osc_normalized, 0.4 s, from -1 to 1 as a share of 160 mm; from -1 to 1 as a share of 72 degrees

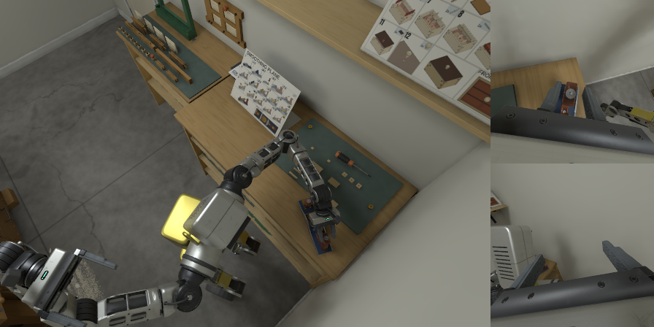R -39 -273 683, 97 6 -24, 8 -99 7, 110. L 450 179 136, 39 -51 -77, -80 -60 0, 41. Base. Camera 314 -164 1321, -23 41 -88, 93 37 -7

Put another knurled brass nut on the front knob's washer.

[0.000, 0.000, 0.000, 0.000, 0.000, 0.000, -1.00, -0.133, 0.351, 0.027, 0.061, 0.037, -0.008, 0.26, 0.000, 0.000, 0.000]
